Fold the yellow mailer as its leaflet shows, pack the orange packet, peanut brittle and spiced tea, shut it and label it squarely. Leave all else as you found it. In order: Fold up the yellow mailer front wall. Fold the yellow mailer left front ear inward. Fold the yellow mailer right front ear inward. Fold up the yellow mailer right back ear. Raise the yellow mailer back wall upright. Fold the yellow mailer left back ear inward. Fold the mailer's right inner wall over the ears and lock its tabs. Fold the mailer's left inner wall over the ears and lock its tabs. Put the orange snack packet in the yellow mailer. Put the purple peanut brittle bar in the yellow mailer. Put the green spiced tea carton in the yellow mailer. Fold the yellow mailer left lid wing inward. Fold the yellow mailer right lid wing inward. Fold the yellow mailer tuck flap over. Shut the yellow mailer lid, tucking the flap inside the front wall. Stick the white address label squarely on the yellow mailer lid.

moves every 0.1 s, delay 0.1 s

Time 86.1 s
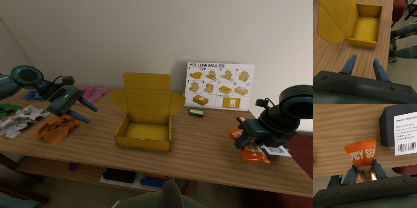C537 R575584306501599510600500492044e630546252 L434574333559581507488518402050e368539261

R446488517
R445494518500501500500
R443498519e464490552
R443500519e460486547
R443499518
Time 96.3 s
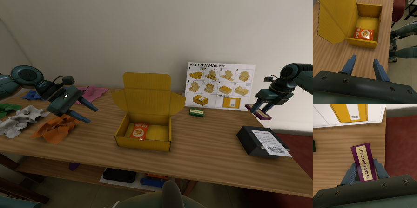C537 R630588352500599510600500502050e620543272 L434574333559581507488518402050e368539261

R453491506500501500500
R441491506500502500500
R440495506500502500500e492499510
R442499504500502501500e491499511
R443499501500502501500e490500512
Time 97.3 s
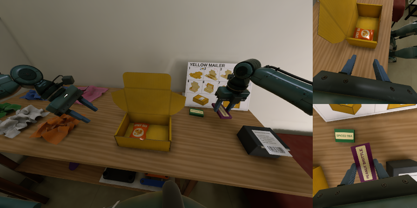C537 R579584349501599511600499497050e615544278 L434574333559581507488518402050e368539261

R460500457
R459501461499502501500
R457501468
R453500478499501500500
R450500487500502500500e474498526
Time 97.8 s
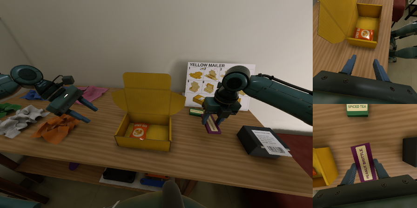C537 R556585328501599511600500493050e615546278 L434574333559581507488518402050e368539261

R447500497e466498530
R445500506500501501500e458499532
R443500512499501501500e453499531
R443500514500502500500e450497528
R444502514500502500500e450497523
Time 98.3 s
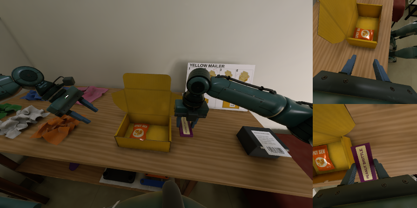C537 R527586328501599510600500491050e595546294 L434575333559581507488518402050e368539261

R447505514e451498518
R457515514
R467526513
R481536510
R491540505
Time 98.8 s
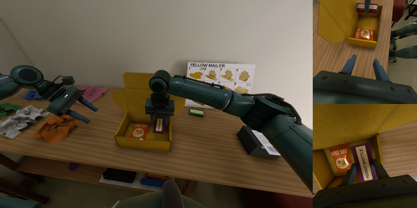C537 R502591335502600510599499489050e571547303 L434574333559581507488518402050e368539261

R498539502
R500534501
R501525501
R501515500
R501507500
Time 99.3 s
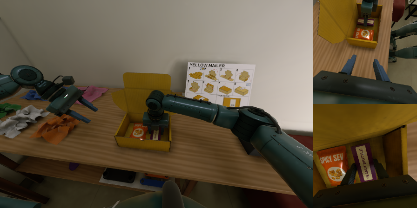C537 R499610336501599510599500489050e569557302 L434574333559581507488518402050e368539261

hold
hold
R500500500
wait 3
R500500500500500500512
hold
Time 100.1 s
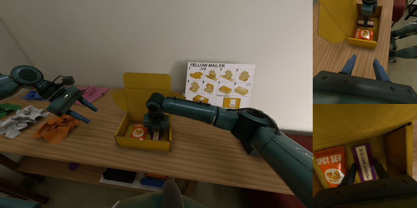C537 R499611336501599510599500489050e569557302 L434574333559581507488518402050e368539261

hold
hold
R500494500
R500480500
R500465500
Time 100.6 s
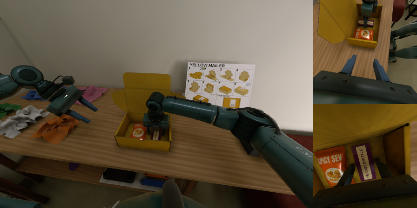C537 R499609336501599510599500489062e569557302 L434574333559581507488518402050e368539261

R500456500
R505455500500501500540
R517461499501501500540
R532471499501502500540
R547483499501503500534e541491490
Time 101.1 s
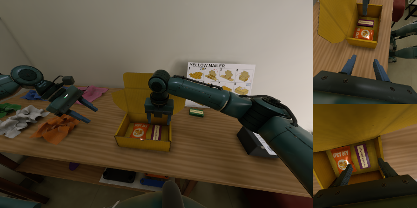C537 R504588336501599511599500488080e572548303 L434574333559580507488518402050e368539261

R556493499501503499500e550494484
R560498498501503499500
R560500498501503499500
R560500499502503500500
R558500501502503500500
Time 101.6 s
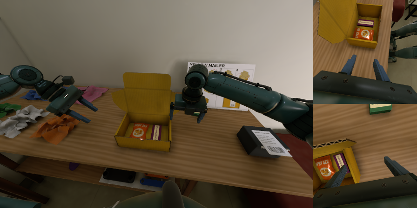C537 R538585335502599514598500482110e601546290 L434574333559580507488518402050e368539261

R553500507501503499500
R543500518501503499500
R531501534501503499500
R520502546501503499500
R513506551501503499500e481496516
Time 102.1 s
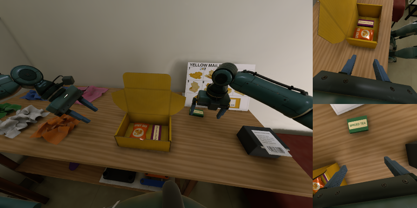C537 R558585345504599516597500477110e610546284 L434574333559581507488518402050e368539261

R510510551502502500500e477498518
R509514549502502500500e474499519
R508517546502502499500
R507517546502502499500
R506515539
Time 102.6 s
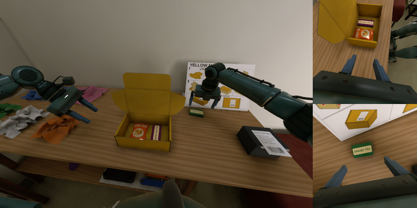C537 R564593374505598517596500472110e593546295 L434574333559581507488518402050e368539261

R503509521501501500500
hold
hold
hold
hold
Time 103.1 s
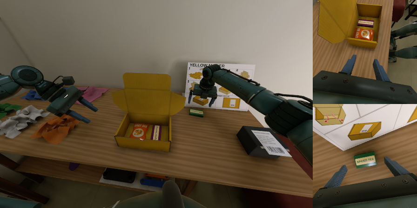C537 R565595379505598518596500472110e588546298 L434574333559581507488518402050e368539261

hold
hold
R499501501
hold
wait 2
R499519498499500500500
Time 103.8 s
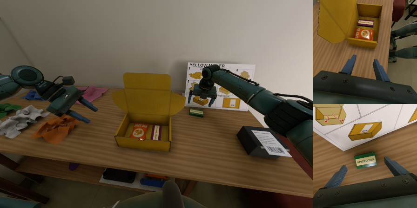C537 R565595379505598518596500472110e588547298 L434574333559581507488518402050e368539261

R498538496
R498541497499500500500
R499530499
R499518500
R500510500
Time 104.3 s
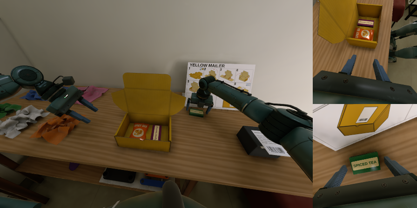C537 R564610378505598517596500472110e587554297 L434574333559581507488518402050e368539261

hold
R500501500
R500500500500500500472
hold
hold
